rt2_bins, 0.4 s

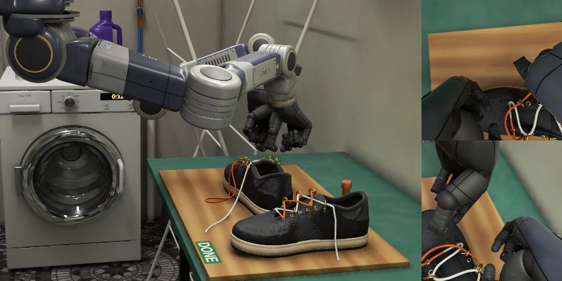R 590 -14 121, -21 -4 -98, 80 56 -20, 10, tips 17 29 106, 18 64 108, 6 44 74, -10 40 66, -21 39 59. L 549 60 120, -55 -45 -71, -62 -35 70, 9, tips 17 -30 106, 18 -64 108, 6 -43 74, -10 -40 66, -21 -39 60. Base. Camera 113 -1385 526, 22 94 -25, 98 -22 3

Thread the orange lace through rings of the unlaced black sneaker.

0 118 128 128 128 128 128 229 128 128 128 128 128 128 128 128 128 128 128 128 128 128 128 118 128 128 128 128 128 231 128 128 128 128 128 128 128 128 128 128 128 128 128 128 128 136 128 128
